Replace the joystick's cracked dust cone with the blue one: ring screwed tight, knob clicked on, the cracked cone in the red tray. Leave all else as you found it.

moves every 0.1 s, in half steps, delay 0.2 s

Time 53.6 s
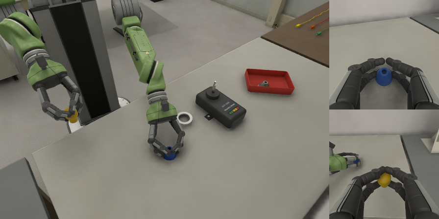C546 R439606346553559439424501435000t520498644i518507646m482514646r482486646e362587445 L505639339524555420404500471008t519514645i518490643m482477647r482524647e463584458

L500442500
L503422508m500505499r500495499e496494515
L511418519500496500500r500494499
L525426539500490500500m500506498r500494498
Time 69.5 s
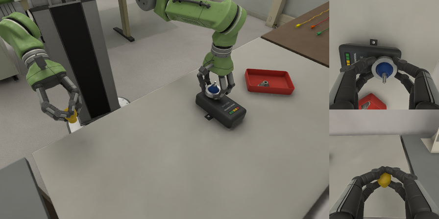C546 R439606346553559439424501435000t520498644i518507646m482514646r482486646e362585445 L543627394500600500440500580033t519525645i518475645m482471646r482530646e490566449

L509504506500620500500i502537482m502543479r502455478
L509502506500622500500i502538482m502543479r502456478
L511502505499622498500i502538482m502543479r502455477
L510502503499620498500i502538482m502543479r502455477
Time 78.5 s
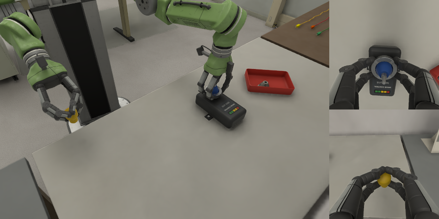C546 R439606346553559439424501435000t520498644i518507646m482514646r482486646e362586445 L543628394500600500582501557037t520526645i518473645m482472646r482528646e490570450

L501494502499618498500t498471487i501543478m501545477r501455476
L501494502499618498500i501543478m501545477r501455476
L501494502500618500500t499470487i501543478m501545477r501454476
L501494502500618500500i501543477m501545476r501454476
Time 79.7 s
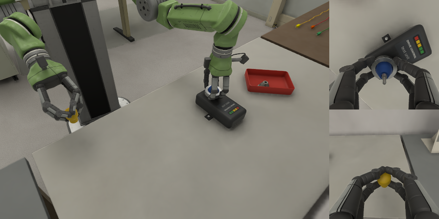C546 R440606346553559439424501435000t520498644i518507646m482514646r482486646e362586445 L544628394500600500511500401037t519526645i518474645m482472646r482528646e490575449

Li502542478m502545476r502454476
Lt499484495i501524492m501525492r501474492
Lt500501500i500501500m500501500r500499500
Li500499500m500499500r500501500
Lt500501500i500499500m500499500
Lt500500499i500499500m500499500r500500499
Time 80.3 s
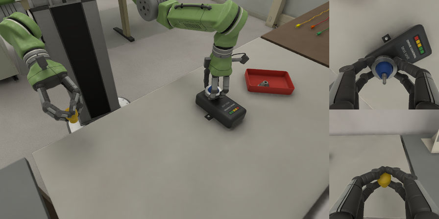C546 R439606346553559439424501435000t520498644i518507646m482514646r482486646e362586445 L544628394499600500511500401040t519529646i518472646m482471646r482531646e490575449

Lt500501500i500498500m500498500r500501500
Lt500505500i500493500m500494500r500504500
Lt499506501i500492500m500494500r500504500
Li500495501r500504500
Lt499502500m500498500r500501500
L497500500500474500500
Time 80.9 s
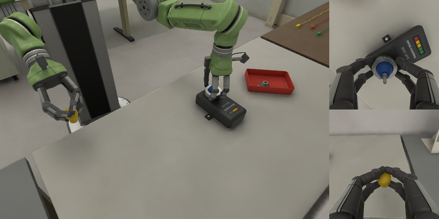C546 R440606346553559439424501435000t520498644i518507646m482514646r482486646e362586445 L544628395500600500511500401051t519534646i518466646m482466646r482535646e490575449

L497500500500428500500
L497498502500394500500
L497498502500384500500
L498498501500384500500
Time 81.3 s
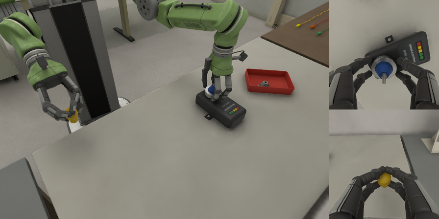C546 R440606346553559439424501435000t520498644i518507646m482514646r482486646e362586445 L544628394500600500535500406055t518536646i518464647m482464646r482536646e490574449

L498498501500384500500
L498500501500384500500
L498500501500384500500
L498498501500382500500
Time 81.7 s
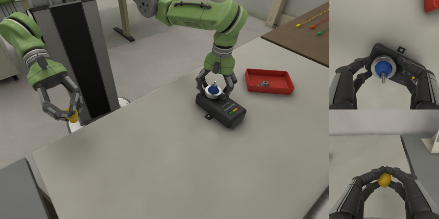C546 R440606346553559439424501435000t520498644i518507646m482514646r482486646e362586445 L544628394500600500597500478055t518536646i518464647m482464646r482536646e490571450

L497498502500384500500
L497498502498384501500
L498498501498382501500e503490498
L500498503500382500500
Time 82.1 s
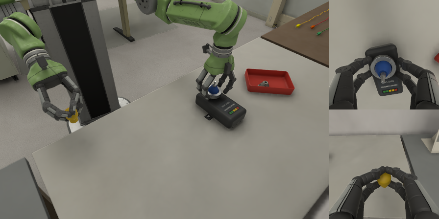C546 R440606346553559439424501435000t520498644i518507646m482514646r482486646e362586445 L544628394500600500586500552055t518536646i518464647m482464646r482536646e490569450

L498498501500384500500
L498500501498384501500
L498498501498382501500
L498498501500384500500
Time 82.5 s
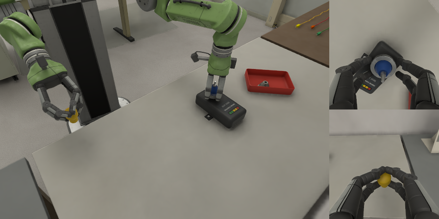C546 R440606346553559439424501435000t520498644i518507646m482514646r482486646e362586445 L544628394500600500515500599055t518536646i518464647m482464646r482536646e490566450

L498498501500384500500
L498498501500384500500e503488498
L498498501500382500500
L498498501498382501500
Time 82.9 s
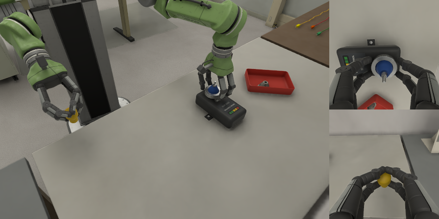C546 R440606346553559439424501435000t520498644i518507646m482514646r482486646e362586445 L544628394500600500433500574055t518536646i518464647m482464646r482536646e490562450

L498498501498384501500
Re502498499 L498498501500384500500e502498499
L498496501500384500500
L497498502500384500500e500500500
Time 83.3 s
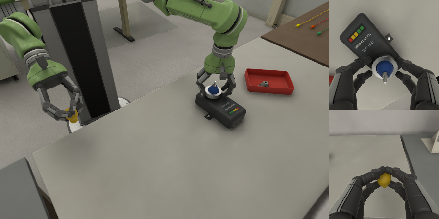C546 R440606346553559439424501435000t520498644i518507646m482514646r482486646e362586445 L544628394500600500400500495055t518536646i518464647m482464646r482536646e490559450

L498498501500384500500e502502499
L498500501500382500500
L498498501500382500500e502492499
L498498501500410500500
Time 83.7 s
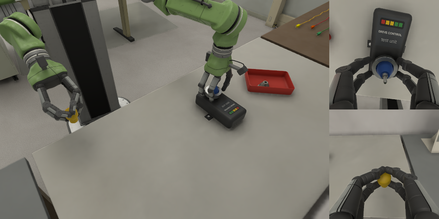C546 R439606346553559439424501435000t520498644i518507646m482514646r482486646e362586445 L544628394500600500440500420055t518536646i518464647m482464646r482536646e490559450

L498498501500456500500
hold
hold
Lt500498500i500503499m500503500r500497500
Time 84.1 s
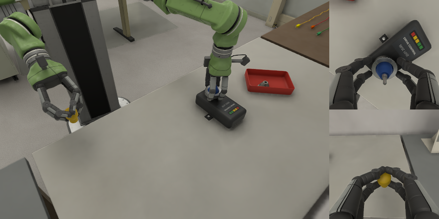C546 R440606346553559439424501435000t520498644i518507646m482514646r482486646e362586445 L544628394500600500499500400055t518536646i518464647m482464646r482536646e490558450

Lt500492500i500509499m500508500r500492500
Lt500498501i500502500m500501500r500499500
Lt500490498i500515497m500515497r500485497
Lt500479493i500531489m500532489r500468489
